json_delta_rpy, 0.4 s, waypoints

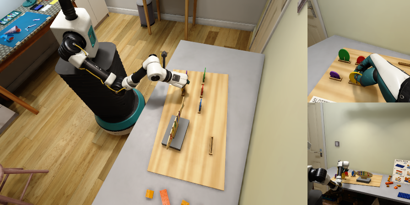R 666 -248 114, 19 47 -86, 96 -29 6, 0, tips 14 39 124, 23 51 126, 3 52 124, -10 40 59, -21 40 53. Base. Camera 641 -863 864, -15 52 -84, 99 7 -14

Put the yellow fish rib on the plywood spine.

{"arm": {"position": {"x": -6.2, "y": -29.3, "z": 63.3}, "rotation": {"roll": 0.5, "pitch": 0.0, "yaw": -9.0}, "thumb": {"thumb_x": 5.5, "thumb_y": 31.0, "thumb_z": -15.6}, "index": {"index_x": -4.0, "index_y": -18.0, "index_z": -9.0}, "middle": {"middle_x": 2.3, "middle_y": -13.0, "middle_z": -7.5}, "ring": {"ring_x": -1.0, "ring_y": 1.5, "ring_z": -2.6}, "little": {"little_x": 0.2, "little_y": 0.6, "little_z": -0.8}}}
